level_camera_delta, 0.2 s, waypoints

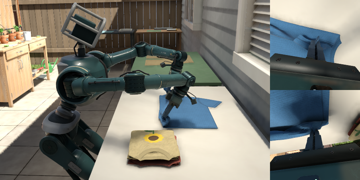R 136 535 1294, -50 87 4, -8 0 -100, 3. L 187 500 1605, -32 95 2, 8 1 100, 4. Base. Camera 1387, -1 30 95, 100 3 0

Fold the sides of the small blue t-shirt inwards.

R510503499500500500498 L516511499500500500497 B500500500
